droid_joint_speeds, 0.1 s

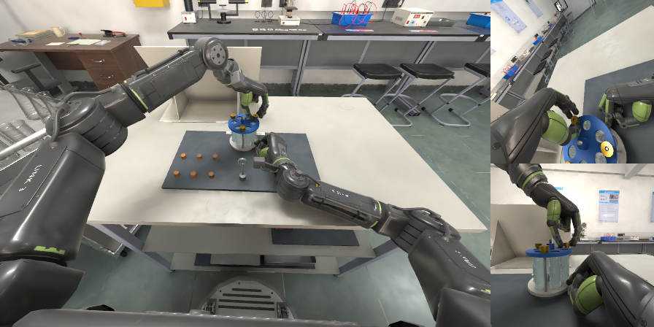R joints 49 33 -71 115 -20 -61 115, 547 -19 875, 62 54 -57, 78 -32 54, 0, tips 21 44 81, 17 51 125, 6 43 74, -10 41 66, -22 39 60. L joints 92 18 -77 66 96 -63 -15, 596 -8 962, 4 -7 -100, -48 87 -8, 18, tips 14 -30 124, 24 -63 125, 6 -64 126, -10 -42 58, -22 -41 52. Torso joints 308. Base. Head 2 48. Camera 95 5 1275, 67 3 -74, 4 -100 0

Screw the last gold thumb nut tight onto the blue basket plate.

[0.00, 0.00, 0.00, 0.00, 0.00, 0.00, 0.00, 1.00, 0.000, 0.000, 0.000, 0.000, 0.000, 0.000, 0.000, 0.000, 0.000, 0.000, 0.000, 0.000, 0.000, 0.000, 0.000, 0.31, 0.05, -0.49, 0.67, -1.19, 0.06, 2.59, 0.80, 0.000, 0.000, 0.000, 0.000, 0.000, 0.000, 0.000, 0.000, 0.000, 0.001, 0.018, 0.016, 0.000, 0.000, 0.000, 0.001, 0.000, 0.000, 0.00, 0.00, 0.00]
